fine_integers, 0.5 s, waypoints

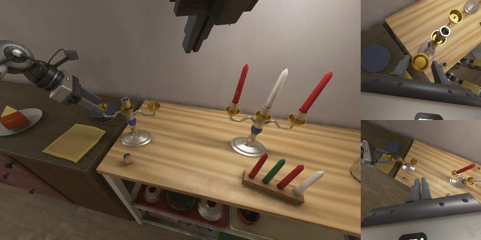R 399 -50 405, 52 19 -83, 34 -94 0, 5. L 541 236 186, 23 -52 -82, -91 -41 0, 57. Base. Head -5 43. Camera 123 -7 481, 73 -6 -68, -8 -100 0
39858,-5012,40499,-28691,-5038,-8687,491,54134,23601,18553,22854,-14830,7040,5675,0,0,0,-830,7448

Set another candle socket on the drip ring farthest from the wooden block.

39843,-5012,40501,-28690,-5040,-8689,745,48559,21316,20786,22850,-14833,7012,4475,-1,-3,-1,-826,7447
